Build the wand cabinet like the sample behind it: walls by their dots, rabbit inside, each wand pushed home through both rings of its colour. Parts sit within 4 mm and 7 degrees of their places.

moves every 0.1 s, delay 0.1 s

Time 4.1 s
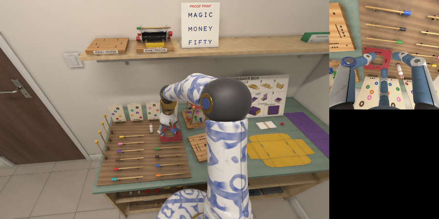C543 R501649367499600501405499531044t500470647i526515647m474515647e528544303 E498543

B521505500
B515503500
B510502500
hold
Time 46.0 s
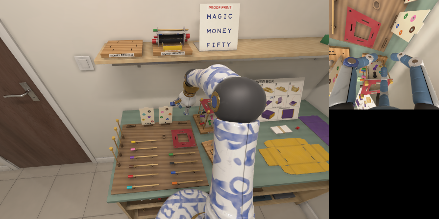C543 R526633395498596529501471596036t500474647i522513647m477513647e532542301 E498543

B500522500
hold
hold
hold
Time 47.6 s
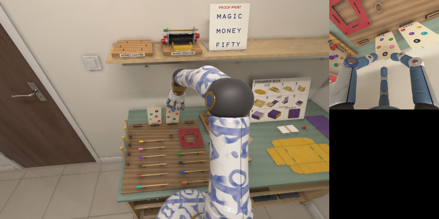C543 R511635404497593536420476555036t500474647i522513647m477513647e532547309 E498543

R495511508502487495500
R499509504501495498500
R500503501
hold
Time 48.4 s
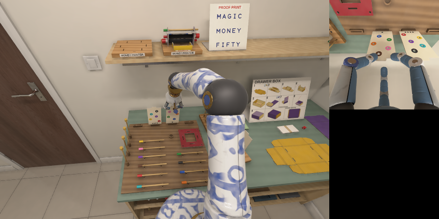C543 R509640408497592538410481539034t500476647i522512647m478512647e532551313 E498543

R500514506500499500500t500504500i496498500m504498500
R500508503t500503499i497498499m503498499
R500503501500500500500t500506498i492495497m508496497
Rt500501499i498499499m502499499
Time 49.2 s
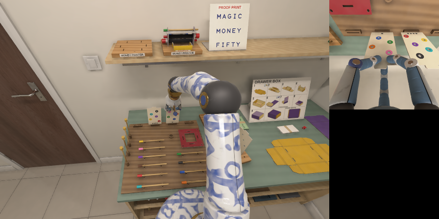C543 R509645410497592538410481538014t500485646i513508646m487508646e532553315 E498543

Rt500505500i496498500m504498500
Rt500506500i495497500m505497500
Rt500505500i495497500m505497500
Rt500506500i495497500m500500499
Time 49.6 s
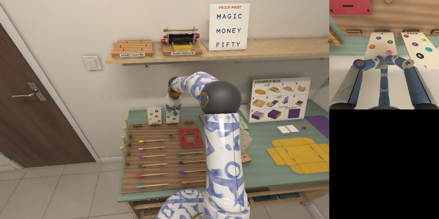C543 R509645410497592538410481538007t500490647i510506647m489507647e532553315 E498543

Rt500506499i494497499m500500499
Rt500503498i496498498m506497497
Rt500506496i492496495m512493495
Rt500509494i488493491m517490491
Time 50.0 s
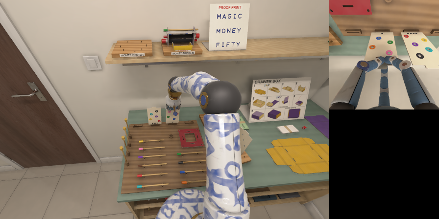C543 R509645410497592538410481538004t500493647i508504647m488507647e532553315 E498543

Rt500511493i486493490m517490490
Rt500511494
Ri487494492
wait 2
R500491500
R502483498500500500500
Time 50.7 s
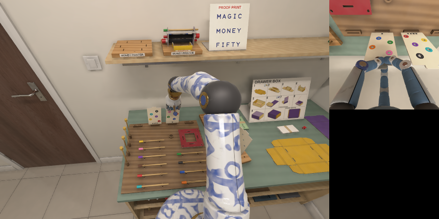C543 R509645410497593538410481538001t500493646i507503646m490507647e532553315 E498543

R510483490497499499500
R519488480494497499500
R529493470492496498500
R537495462491496498500
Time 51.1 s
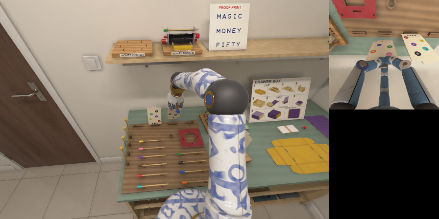C543 R514639404497594533408484537000t500494646i507503646m492506646e536548309 E498543

R541497458490496498500
R542497457490495498500
R541498458490495498500
R541498457490496499500
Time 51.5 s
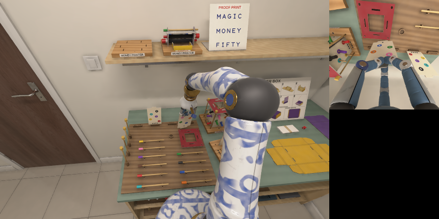C543 R532638386498598520406492532000t500494646i507503646m492506646e543541299 E498543

R542498457491497499500
R542498458491497498500
R543498458491497498500
R543498459493497499500
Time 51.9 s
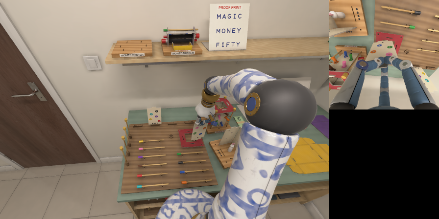C543 R550637367500600508404498528000t500494646i507503646m492506646e547537289 E498543

R546498460495498500500
R548499461496498500500
R550500467
R553500472499500499500
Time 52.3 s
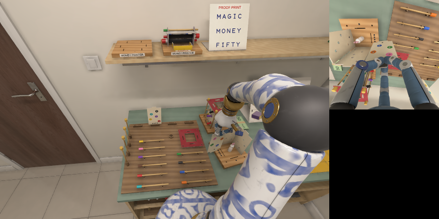C543 R569637350499600502403499525000t500494646i507503646m492506646e549535281 E498543

R554500479
R550502487
R535507494
R519510498
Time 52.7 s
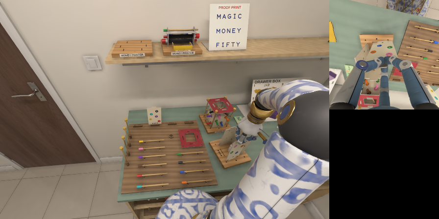C543 R591637343500600501403500525000t500494646i507503646m492506646e556536281 E498543

R507507500
hold
hold
R499500500
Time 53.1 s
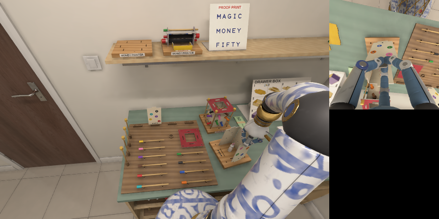C543 R595640343500600501403500525000t500494646i507503646m492506646e557537282 E498543

hold
R500501501501502500500
R500501503503504501500
R500502504504505501500
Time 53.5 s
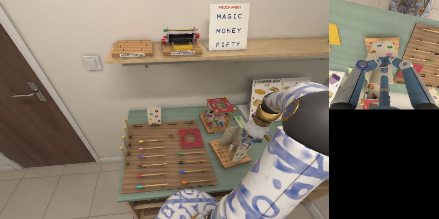C543 R594640343500600502404500527000t500494646i507503646m492506646e557537282 E498543

R500502504504505501500
R500502503504505501500
R500502503504505500500
hold
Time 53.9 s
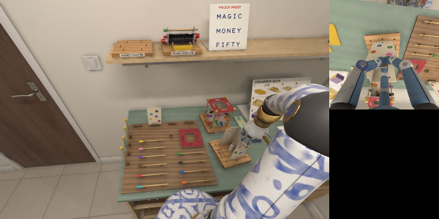C543 R594641345499600508406496534000t500494646i507503646m492506646e557537281 E498543

hold
hold
R499500501500500501500
hold
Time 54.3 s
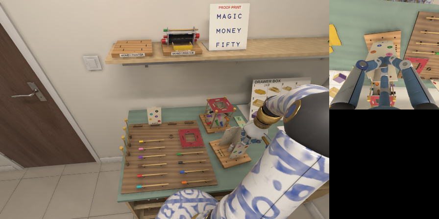C543 R594641345500600509407496536000t500494646i507503646m492506646e557537281 E498543

hold
hold
R500500500
R501501500
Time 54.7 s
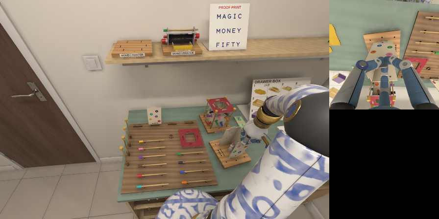C543 R594641345499600509407496536000t500494646i507503646m492506646e557537281 E498543

R501502499
R500502499
R500502500
R500502500
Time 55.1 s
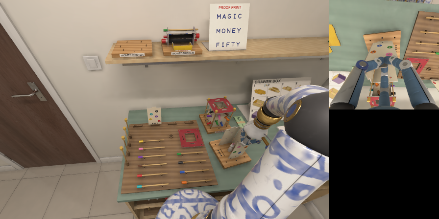C543 R594642345499600509407496536000t500494646i507503646m492506646e558537282 E498543

R500503500
R500503500
R500504500
R500505500
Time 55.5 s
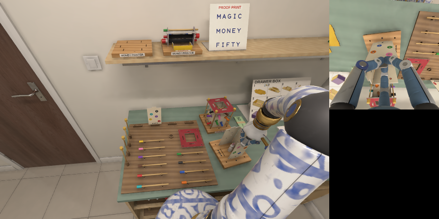C543 R594644345499600509407496536000t500494646i507503646m492506646e558537282 E498543

R500504500
R500503500
hold
R500500500
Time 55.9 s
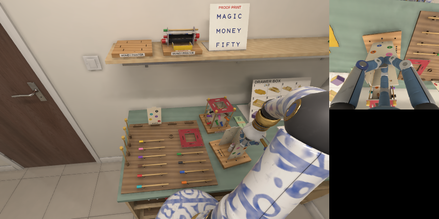C543 R594645345499600509407496536000t500494646i507503646m492506646e559537283 E498543

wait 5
Rt500508495i489495493m512492493
Rt500504498i495498497m505496497
Rt500499500i501500500m499500500
Rt500499500i501501500m499501500
Rt500498500i501501500m499501500
Rt500498500i502501500m499501500
Rt500497500i502502500m498501500
hold
Rt500497500
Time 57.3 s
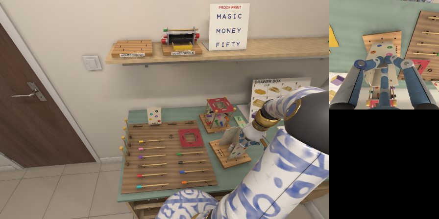C543 R594645345499600509407496536008t500489646i510504646m489508647e559537283 E498543

Ri501501500m500499499
Ri501501500
Rt500499500m500499500
Rt500498500i502502500m499500500
Rt500495500i504503500m496502500
Rt500496500
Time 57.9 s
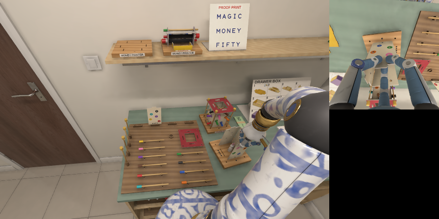C543 R594645345499600509407496536013t500485646i512507646m487508646e559537283 E498543

hold
hold
hold
Rt500498500i502501500m498501500
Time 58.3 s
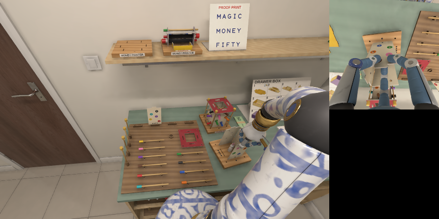C543 R594645345499600509407496536019t500483646i515509646m485509646e559537283 E498543

Rt500496500i503502500m497501500
Rt500497500
hold
hold
hold
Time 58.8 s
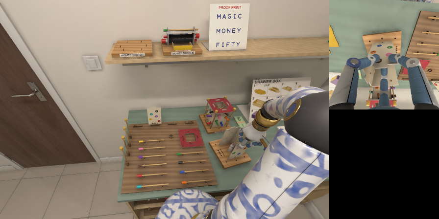C543 R594645345499600509407496536025t500479646i518510646m482510646e559537283 E498543

R500487500t500495500i505503500m496503500
R499476501
R491477504501500500500
R482483509502500500500
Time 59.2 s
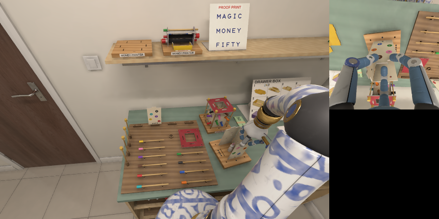C543 R594639346499600510407496536034t500475646i522513646m479513646e555536280 E498543

R466488517503501500500
R453493524503501501500
R446496528503501501500
R444498529504501501500
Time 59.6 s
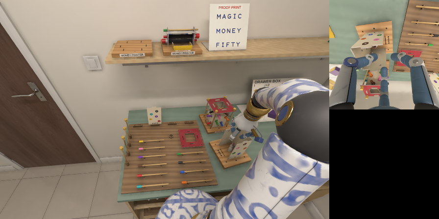C543 R578634354499599514407494537036t500474646i523513646m478513646e549534280 E498543

R442499529505501501500
R443499528505500501500
R442499529504500501500
R442499529505501501500
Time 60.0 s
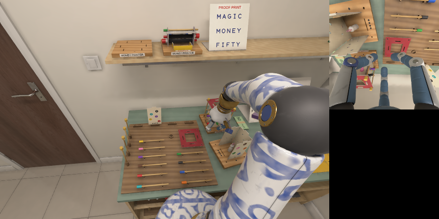C543 R553634366498598520408491537036t500474646i523513646m478513646e544535283 E498543

R442500529505501501500
R442500529505501501500
R442500529505501501500
R443499529505501501500
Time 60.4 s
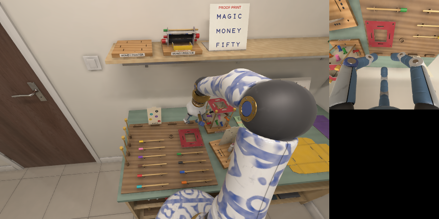C543 R528634379498597526408488538036t500474646i523513646m478513646e539537292 E498543

R443499529505501501500
R443500529505501501500
R443500529505501501500
R444500529505500501500
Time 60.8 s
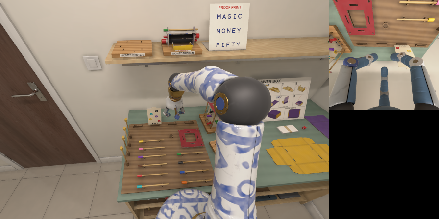C543 R502634391497595532409485539036t500474646i523513646m478513646e530544303 E498543

R449502527504500501500
R457505524504501501500
R474509518
R489512511502500501500
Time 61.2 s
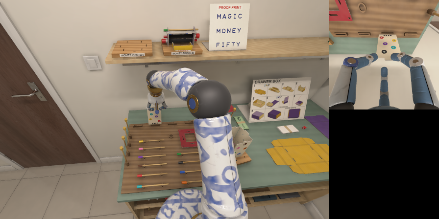C543 R482635402497593536410482539036t500474646i523513646m478513646e520552312 E498543

R498508506
R500503502
R500500500501500500500
hold
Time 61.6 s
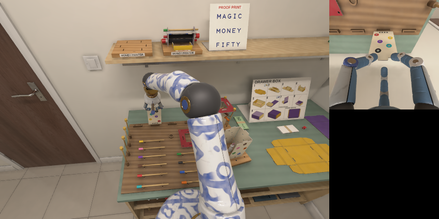C543 R480638404496593538410481538036t500474646i523513646m478513646e519553313 E498543

hold
hold
hold
R501507503t500505500i497498500m504497500
R500515506
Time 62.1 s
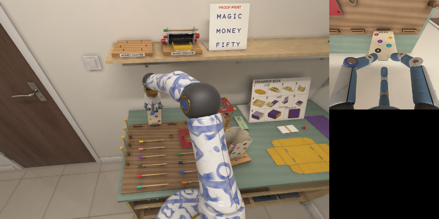C543 R480639405496592538410481538034t500475646i522513646m478513646e519554314 E498543

R500518507t500505500i497498500
R500515505t500503500i497498500m503498500
R500508503i497498500
Rt500503499i497498499m504498499
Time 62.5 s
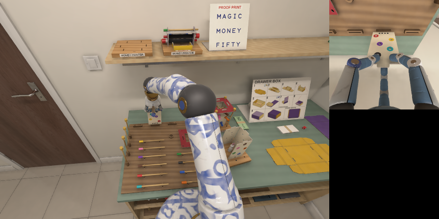C543 R480645407496592538410481538025t500481646i519511646m483510646e518557317 E498543

Rt500501500i499500500m501500500
Rt500502499i498499499m502499499
Rt500505498i494497497m506496497
Rt500504501i497498501m503498501
Rt500502501
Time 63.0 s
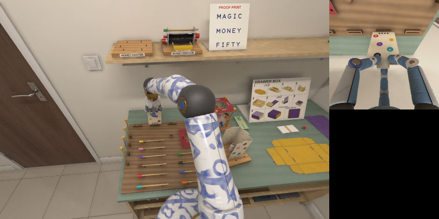C543 R480645407496592538410481538014t500486645i514508645m488507645e518557317 E498543

Rt500502501i500500502m501500502
Rt500504500i497498500m504498500
Rt500504500i496498500m505497500
Rt500504500i496498500m505497500
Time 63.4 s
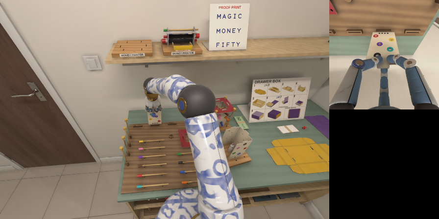C543 R480645407496592538410481538009t500489647i512507646m489506647e518557317 E498543

Rt500505500i496498500m500500499
Rt500505500i495497500m500500499
Rt500506500i495497500
Ri495497499
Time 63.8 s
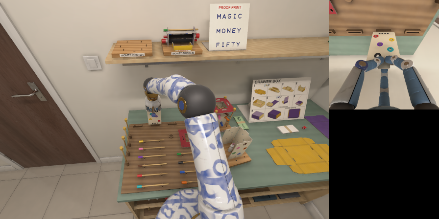C543 R480645407496592538410481538005t500493647i508505647m488508648e518557317 E498543

Rt500503498i497498498m504497498
Rt500506496i492496495m509494495
Rt500510494i488493492m514491492
Rt500511493i486492490m516490490
Rt500511494i486492491
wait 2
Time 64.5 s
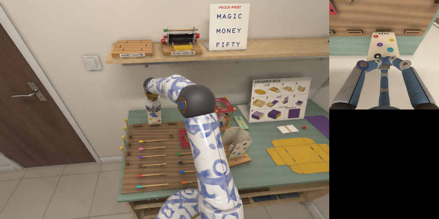C543 R480645407496593538410481538002t500494646i507503646m489507647e518557317 E498543

R501491500
R502483499500501501500
R511483494498506502500
R521488489497511504500
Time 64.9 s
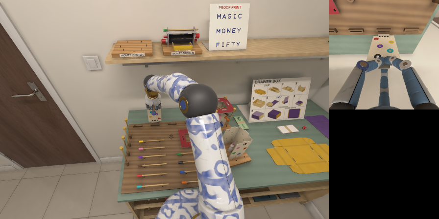C543 R482640406496593537412480542000t500494646i507503646m491506646e520555315 E498543

R533493482496514505500m513492493
R543496477495516505500
R548497474494517505500m513491492
R548498474494517505500
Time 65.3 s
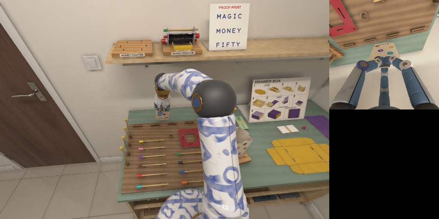C543 R499638397497595532425477562000t500494646i507503646m491506646e528547307 E498543

R547499475494517505500
R547499475493518504500
R547498475493518504500
R547498474494519504500
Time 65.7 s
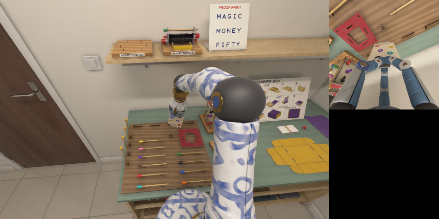C543 R520638386497597524446478581000t500494646i507503646m491506646e535541299 E498543

R546498475494518503500
R547499475493518502500
R547499475494519502500
R547499475494519502500
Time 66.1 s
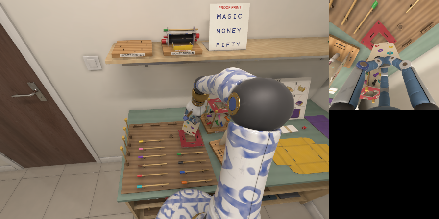C543 R539637375498599517471484594000t500494646i507503646m491506646e540538292 E498543

R548499474494518502500
R547500475494518502500
R547500475494518501500
R547499476495517500500
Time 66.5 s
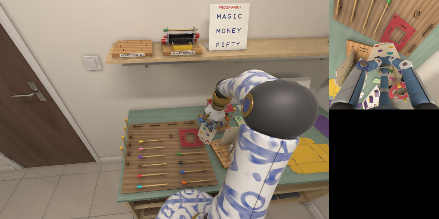C543 R560637364499600509498491600000t500494646i507503646m491506646e544537289 E498543

R546500477495517500500
R541502478495517500500
R527506486496513499500
R514509493497508499500
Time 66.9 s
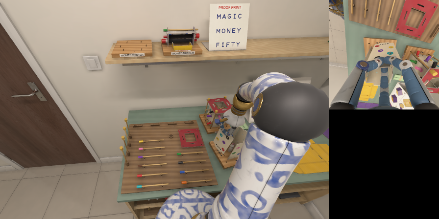C543 R577638355500600503521497598000t500494646i507503646m491506646e547537288 E498543

R505507498498504499500
hold
hold
hold
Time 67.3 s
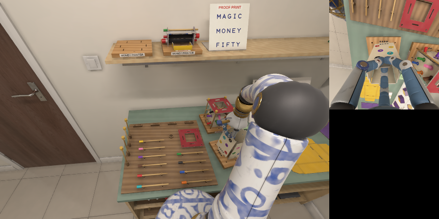C543 R578640355500600501525499597000t500494646i507503646m491506646e548538290 E498543

R502501500500502499500
R504502500500505499500
R504502500500506499500
R504502500500505498500
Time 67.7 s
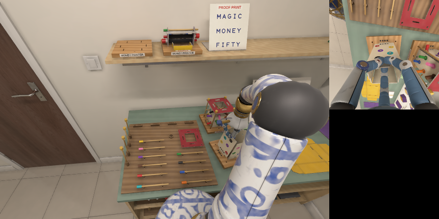C543 R580641355502600501531499595000t500494646i507503646m491506646e548538290 E498543

R503501499500503499500
hold
hold
hold
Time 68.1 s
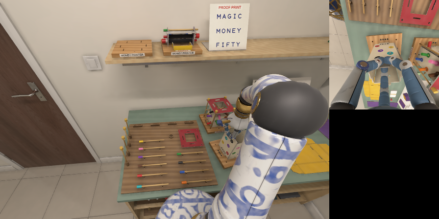C543 R580641354503600501533498594000t500494646i507503646m491506646e548538290 E498543

R500500501
hold
R500500501
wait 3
R500501500
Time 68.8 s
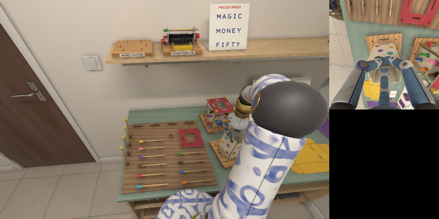C543 R580641355503600501533498594000t500494646i507503646m491506646e548538291 E498543

R500502500
R500502500
R500502500
hold
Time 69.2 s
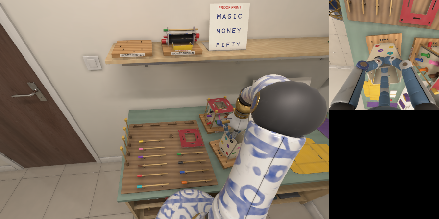C543 R580642355503600501533498594000t500494646i507503646m491506646e548538291 E498543

R500502500
R500503500
R500504500
R500504500
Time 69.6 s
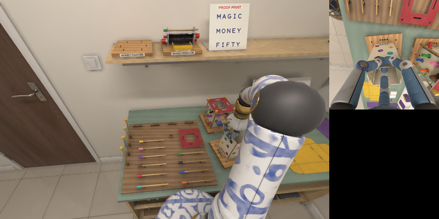C543 R580643355503600501533498594000t500494646i507503646m491506646e549539292 E498543

R500504500
R500503500
R500503500
hold
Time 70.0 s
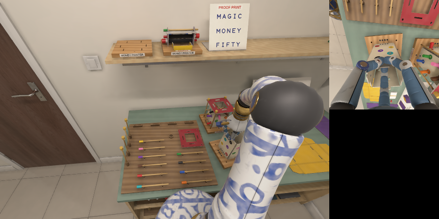C543 R581645355503600501533498594000t500494646i507503646m491506646e549539293 E498543

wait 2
Rt500506497i493496496m507496496
Rt500499500i499500500m501500500
Ri501500500m499500500
Rt500498500i501501500m499500500
Rt500498499i502501499m498501499
Rt500498499i502502499m498501499
Rt500497500i502502500m497502500
